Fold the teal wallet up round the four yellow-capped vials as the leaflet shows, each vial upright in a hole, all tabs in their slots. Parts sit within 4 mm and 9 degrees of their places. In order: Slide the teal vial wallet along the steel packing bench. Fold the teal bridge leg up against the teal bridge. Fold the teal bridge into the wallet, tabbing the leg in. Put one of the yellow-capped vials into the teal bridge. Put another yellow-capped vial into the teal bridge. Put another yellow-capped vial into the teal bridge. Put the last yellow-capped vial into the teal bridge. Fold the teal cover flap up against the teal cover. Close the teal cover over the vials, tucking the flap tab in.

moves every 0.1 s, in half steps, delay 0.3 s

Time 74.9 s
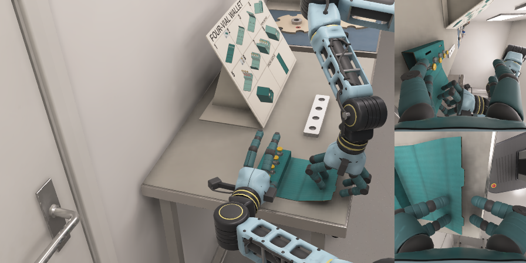C535 R564691455481598508590520461032t519476609i519524609m481523609r481476609e565599516 L527668456539508592504400507112t519566631i519436632m481436633r481566631e562651356

R488508505487500467500 Lm500475484
R494508504484500461500 L502516501496500498500i500476486m500474484
R496508503482500460500m500498499 Li500476486
R495506502481500457500 Li500476486
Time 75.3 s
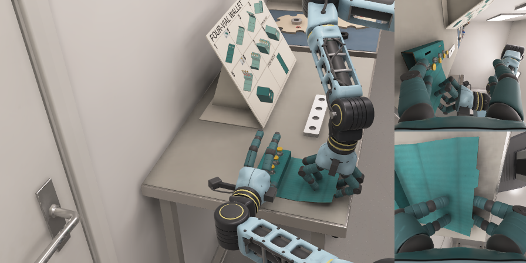C535 R561692456488599506591513461032t519476609i519524609m481525610r481477609e566600519 L527668456539508592504400507112t519566631i519435631m481436632r481566631e562652356

R492504503480500459500t500500501i500497499m500497499r500500501
R488500505483502463500t500502500i500494498m500494498r500503500 Lm500474485
R486500506486502471500e508518515
R482500509490500479500t500499501i500496498m500496498r500501500 Li500475486
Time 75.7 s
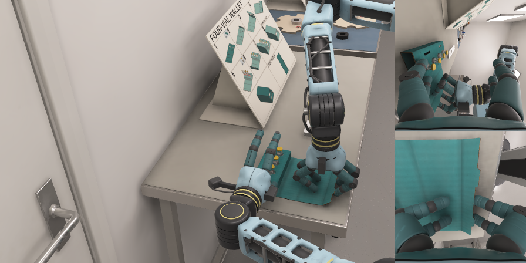C535 R561693456510599496591489461032t519478607i519526610m481526611r481478607e569603525 L527668456539508592504400507112t519566631i519435631m481435631r481566631e562652356

R477500511495500491500t500497501i500498499m500498499r500498501
R474498512501500503500i500499499m500500499 Lm500474484
R474500512505500516500i500500499r500497501
R474500512510500525500t500498501r500498501
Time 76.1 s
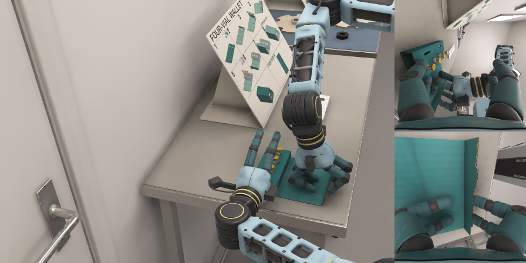C535 R560692457526596489588472462027t519481607i519524610m481524610r481481607e570607527 L527668456539508592504400507112t519566631i519434631m481434631r481566631e562652356

R477502511514500531500i500499500m500499500 L503518499
R477504511516500535500t500498501i500498499m500498499r500498501 Lm500474485
R480506508515500537500m500497498e492472480 Li500475484
R483508507514500536500i500497498 Le496498498
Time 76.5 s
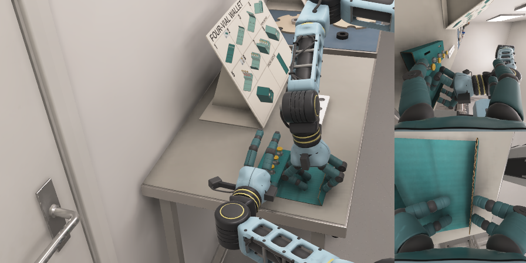C535 R556692458517598493590481461032t519478608i519526610m481526610r481478608e570605527 L527668456539508592504400507112t519566631i519434632m481434630r481566631e562652356

R488510505511500528500m500496497
R494508504507500517500i500499500
Ri500500501m500498500 Li500476485
R496506503
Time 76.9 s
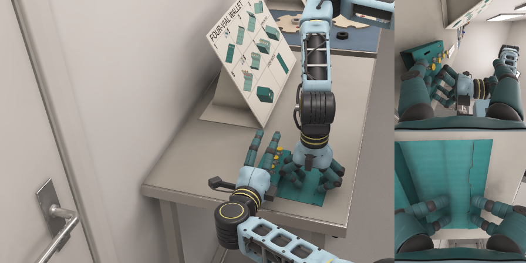C535 R553692460497600501592503460032t519476609i519524608m481524609r481477609e569601525 L527668456539508592504400507112t519566631i519434631m481434631r481566631e562652356

R502496501501500498500i500501502m500499501
R507488499498500495500
R516482495496500494500i500501503m500500502
R527480491
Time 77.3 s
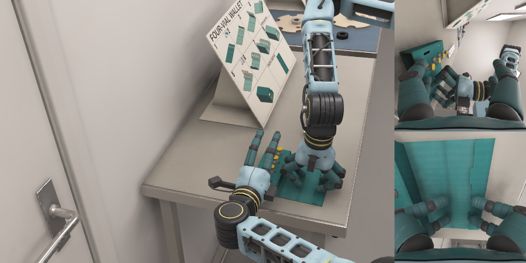C535 R553692460493600503592508461031t519476609i519523607m481523607r481476609e569600523 L527668456539508592504400507112t519566631i519434631m481434631r481566631e561651356

R531488486502500505500 Li500476486
R531496486508500515500i500500499m500501501
R525508490513500529500
R513514495515500534500m500501500
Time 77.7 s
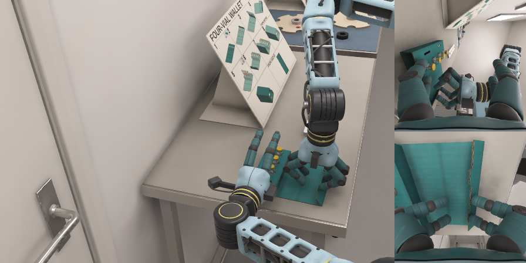C535 R555690459495600502592505460032t519476609i519524610m481523609r481476609e569599524 L527668456539508592504400507112t519566631i519434631m481434631r481566631e561651356

R505514498511500528500
hold
hold
hold
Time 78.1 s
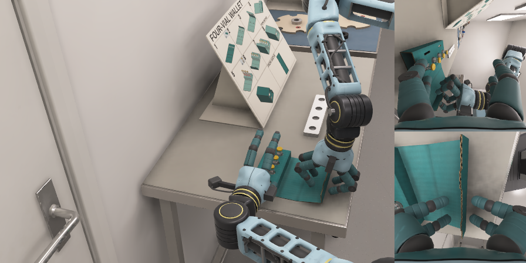C535 R559691457480598509590522461032t519476609i519524609m481524610r481476609e567598519 L527668456539508592504400507112t519566631i519434631m481434631r481566631e562651356

R502500501
hold
R496502503498500495500
R487506509495500484500
R481504511490500479500 Lm500474484
